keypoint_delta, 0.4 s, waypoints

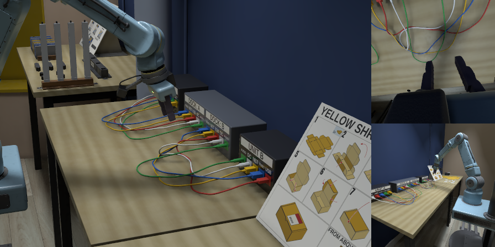R -50 423 1354, 26 96 9, 34 -1 -94, 40. Base. Camera 608, 0 32 95, 100 0 0

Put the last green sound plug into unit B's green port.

done
